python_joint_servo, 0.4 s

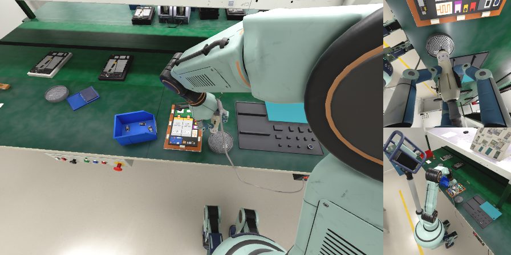R joints -37 14 106 -35 67 92, 381 160 160, 11 -44 -89, 78 -51 35, 30, tips 0 -20 145, 20 11 145, -23 13 145. Torso joints 160. Base. Head 5 58. Camera 50 216 636, 53 5 -85, 9 -100 0
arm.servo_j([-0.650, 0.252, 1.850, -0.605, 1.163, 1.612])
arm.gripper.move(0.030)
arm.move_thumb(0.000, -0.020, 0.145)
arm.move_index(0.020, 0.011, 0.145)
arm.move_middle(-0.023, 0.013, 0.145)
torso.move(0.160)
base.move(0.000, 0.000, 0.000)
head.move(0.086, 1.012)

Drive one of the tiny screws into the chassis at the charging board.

arm.servo_j([-0.686, 0.282, 1.812, -0.598, 1.184, 1.639])
arm.gripper.move(0.015)
arm.move_thumb(-0.002, 0.009, 0.127)
arm.move_index(-0.010, -0.004, 0.127)
arm.move_middle(0.018, -0.013, 0.105)
